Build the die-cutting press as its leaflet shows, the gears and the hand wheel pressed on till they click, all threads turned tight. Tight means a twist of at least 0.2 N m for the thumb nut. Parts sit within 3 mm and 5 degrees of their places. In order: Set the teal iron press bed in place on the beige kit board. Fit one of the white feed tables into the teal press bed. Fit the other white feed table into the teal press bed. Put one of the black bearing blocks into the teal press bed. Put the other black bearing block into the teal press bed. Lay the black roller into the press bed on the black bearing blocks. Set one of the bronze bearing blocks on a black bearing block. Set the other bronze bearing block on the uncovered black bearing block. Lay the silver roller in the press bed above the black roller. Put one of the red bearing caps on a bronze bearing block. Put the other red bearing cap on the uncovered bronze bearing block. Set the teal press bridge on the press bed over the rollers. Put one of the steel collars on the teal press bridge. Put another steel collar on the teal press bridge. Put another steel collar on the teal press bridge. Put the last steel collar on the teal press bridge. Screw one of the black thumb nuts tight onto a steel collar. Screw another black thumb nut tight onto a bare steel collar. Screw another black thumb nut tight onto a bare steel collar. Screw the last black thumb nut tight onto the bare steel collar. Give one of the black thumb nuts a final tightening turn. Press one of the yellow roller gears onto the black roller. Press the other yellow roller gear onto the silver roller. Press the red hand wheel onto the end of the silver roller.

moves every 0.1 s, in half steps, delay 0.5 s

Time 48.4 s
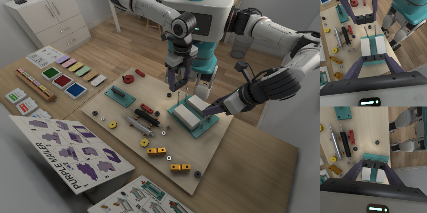C554 R518623365499600500579501561079e463548416 L547623333470587539579500561079e623576356

hold
hold
hold
hold
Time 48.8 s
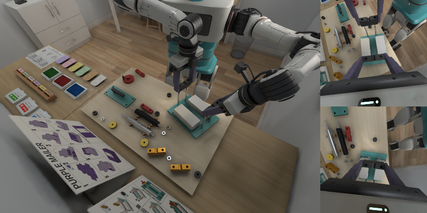C554 R522625365500600500579500561079e465549415 L547624333470587539579500562079e623577356

R501504503500502500500 L502502501501500503500
R503508504 L503506499
R502516501 L503510499502500501500
R500522500 L500514500
R500526500 L500514500e500498500
R500526500 L500512500
R500524500 L500506500
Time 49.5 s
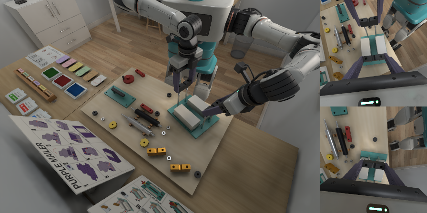C554 R521626365500600499579500561079e465549415 L547624333469587539579500562079e623577356

R500522500
hold
hold
R500500500
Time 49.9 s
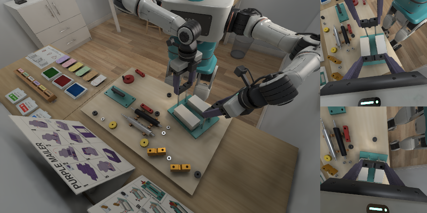C554 R522630366500600500579500561079e465551414 L547627333469586540579500562079e623578356

hold
hold
hold
R500520500 L500510500
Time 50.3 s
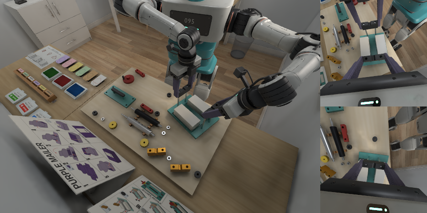C554 R522635366500600500579500561079e465553413 L547628333469586540579500562079e624578357

R500544500 L500520500
R500562500 L500524500
R500570500 L500520500
R502568501 L500512500
R500558500
R500542500
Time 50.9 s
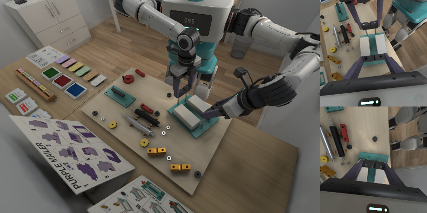C554 R521637366500600500579500561079e465554413 L547629333469586540579500562079e624578357

R499528502
R500512500
hold
hold
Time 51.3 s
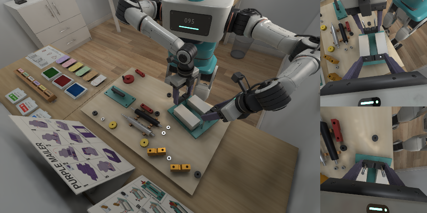C554 R522651366500600500580500561079e465561410 L547633333469586540579500562079e624580356

L500520500
L500544500
L500564500
L500572500
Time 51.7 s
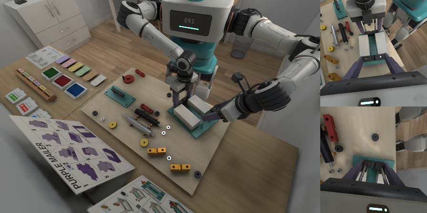C554 R522658366500600500579500561079e465564408 L547633333469586540579500562079e624580356

L500568500
L500558500
L500542500
L500528500
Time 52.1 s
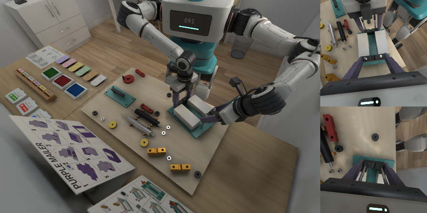C554 R522658366500600500579500561079e465564408 L547639333469586540579500561079e624582356

L500514500
hold
hold
R500502500500500500515 L500500500500500500515
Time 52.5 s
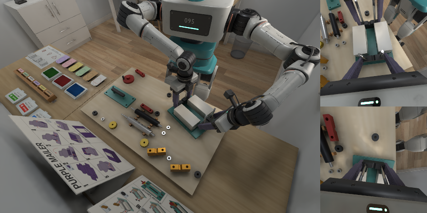C554 R522658366500600500579500561079e465564408 L547654333469586540579500562079e624588356

hold
hold
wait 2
L500500500
hold
